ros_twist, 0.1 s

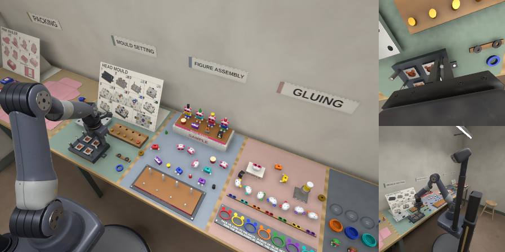R 475 176 859, 0 0 -100, -3 -100 0, 11. Base. Camera 48 -525 1736, 61 29 -74, 43 -90 0

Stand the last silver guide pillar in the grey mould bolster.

twist: {linear: {x: 0.000, y: 0.000, z: 0.000}, angular: {x: 0.00, y: 0.00, z: 0.00}}
gripper: {position: 0.000}
cmd_vel: {linear: {x: 0.000, y: 0.000}, angular: {z: 0.00}}
